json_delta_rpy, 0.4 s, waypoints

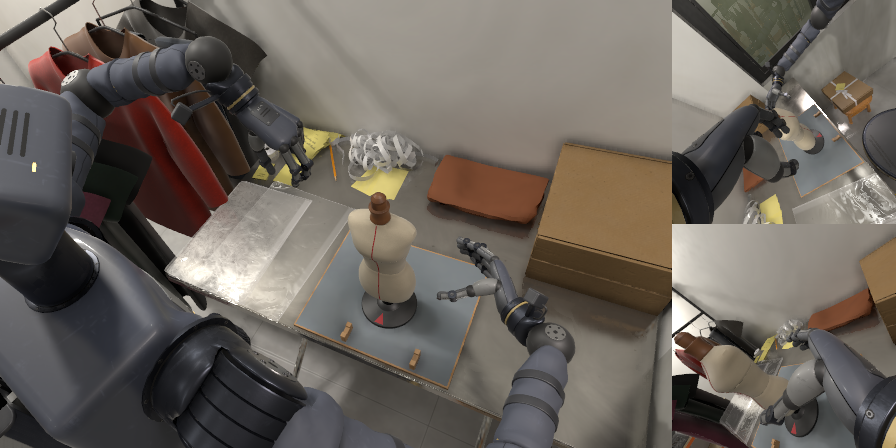R 522 -239 241, -19 97 -17, 98 19 0, 96, tips 15 -19 119, 21 113 121, 4 113 121, -13 114 118, -28 111 98. L 419 51 452, 0 0 -100, -10 99 0, 44, tips 15 -17 124, 23 -76 125, 6 -77 125, -10 -40 66, -21 -39 59. Base. Camera 44 -444 1005, 45 47 -76, 59 -79 -14

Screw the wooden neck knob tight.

{"right": {"position": {"x": -1.0, "y": 0.9, "z": 0.4}, "thumb": {"thumb_x": 0.1, "thumb_y": -0.1, "thumb_z": 0.0}, "index": {"index_x": -0.1, "index_y": 0.0, "index_z": 0.0}, "middle": {"middle_x": 0.1, "middle_y": 0.0, "middle_z": -0.1}, "ring": {"ring_x": 0.0, "ring_y": -0.5, "ring_z": -0.1}, "little": {"little_x": 0.0, "little_y": 0.5, "little_z": 0.1}}, "left": {"position": {"x": -0.2, "y": 0.2, "z": 0.1}, "thumb": {"thumb_x": 0.2, "thumb_y": 0.0, "thumb_z": -0.3}, "index": {"index_x": -0.1, "index_y": -0.3, "index_z": 0.2}, "ring": {"ring_x": -0.1, "ring_y": 0.1, "ring_z": 0.0}, "little": {"little_x": 0.4, "little_y": -0.1, "little_z": 0.1}}, "base": {"forward": -0.1, "left": 0.0, "turn_left": 0.0}}
